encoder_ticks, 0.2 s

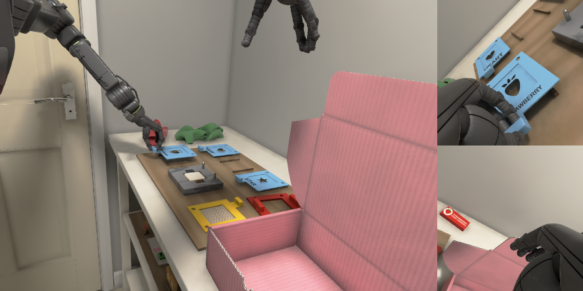R joints 124 14 -110 87 88 -69 74, 575 8 1271, 0 0 -100, 100 0 0, 81, tips 13 -10 103, 18 89 104, 3 90 105, -11 90 102, -24 88 86. L joints 58 97 -106 112 13 -28 90, 350 488 915, -1 0 -100, -95 -32 1, 7, tips 14 -34 104, 19 -53 104, 2 -53 104, -11 -62 102, -23 -63 92. Torso joints 849. Base. Camera 405 -477 1262, 17 93 -33, 99 -15 7
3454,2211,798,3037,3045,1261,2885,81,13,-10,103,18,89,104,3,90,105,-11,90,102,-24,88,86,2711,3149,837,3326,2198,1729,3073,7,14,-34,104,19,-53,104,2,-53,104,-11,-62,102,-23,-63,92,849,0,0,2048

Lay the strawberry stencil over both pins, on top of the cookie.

3456,2211,800,3033,3049,1258,2881,81,13,-10,103,18,89,104,3,90,105,-11,90,102,-24,88,86,2740,3172,872,3420,2269,1648,3007,0,14,-50,97,18,-44,101,3,-46,101,-11,-62,102,-23,-63,92,846,0,0,2048
